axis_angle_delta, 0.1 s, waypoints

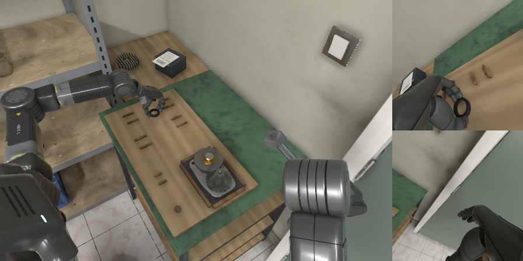R 579 -109 347, 0 0 -100, 100 0 0, 96, tips 15 -12 123, 21 106 124, 4 106 125, -13 107 122, -28 104 102. L 471 564 58, 1 0 -100, -96 -27 -1, 36, tips 15 -16 124, 24 -66 125, 6 -66 125, -10 -40 59, -21 -40 54. Base. Camera 259 -204 842, 30 58 -76, 89 -45 2

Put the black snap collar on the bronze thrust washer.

right position: 0.0 0.0 0.0; rotation: 0.87 -0.50 0.02 0.1
left position: 0.2 -2.3 1.1; rotation: 0.18 0.11 0.98 0.4; gripper: 2.1; thumb: 0.2 -2.4 -0.5; index: -0.2 1.2 -0.4; middle: 0.0 1.1 -0.4; ring: 0.0 -0.1 -0.1; little: 0.0 -0.1 -0.1
base: 0.0 0.0 0.0
